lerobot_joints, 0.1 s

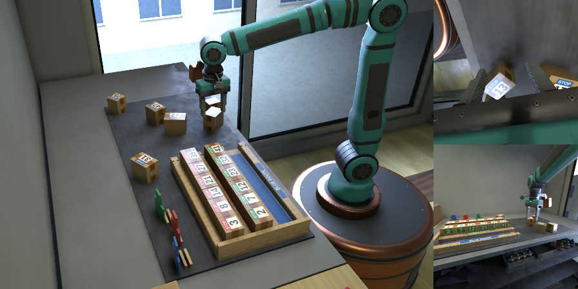R joints -2 -1 109 1 73 68, 625 29 114, 0 1 -100, 91 41 0, 66. Camera 677 1324 852, -4 -83 -56, -100 5 0
{"j1.pos": -2.2, "j2.pos": -1.5, "j3.pos": 108.7, "j4.pos": 0.9, "j5.pos": 73.1, "j6.pos": 67.7, "grip.pos": 60}

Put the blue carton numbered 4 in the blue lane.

{"j1.pos": 5.3, "j2.pos": -1.3, "j3.pos": 108.5, "j4.pos": 0.3, "j5.pos": 73.1, "j6.pos": 58.3, "grip.pos": 60}
